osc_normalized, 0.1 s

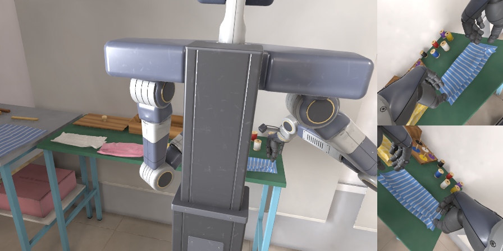R 427 -183 64, 0 0 -100, 97 26 0, 16, tips 15 31 125, 21 62 125, 4 62 126, -13 63 121, -28 64 110. L 418 7 65, 0 0 -100, -96 26 0, 17, tips 15 -31 124, 21 -63 126, 4 -62 125, -13 -63 122, -27 -65 109. Base. Camera -630 -47 631, 90 19 -40, 22 -97 4

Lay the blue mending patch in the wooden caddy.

[0.065, 0.010, -0.002, 0.000, 0.002, 0.015, 0.56, 0.000, -0.019, 0.000, 0.001, 0.021, -0.002, 0.000, 0.024, 0.000, 0.002, 0.029, -0.002, -0.001, 0.028, 0.002, 0.063, -0.020, -0.001, 0.002, 0.002, -0.028, 0.55, -0.001, 0.031, -0.003, 0.000, -0.020, 0.000, -0.001, -0.022, 0.002, 0.000, -0.025, 0.000, 0.004, -0.023, -0.003, 0.000, 0.000, 0.000]
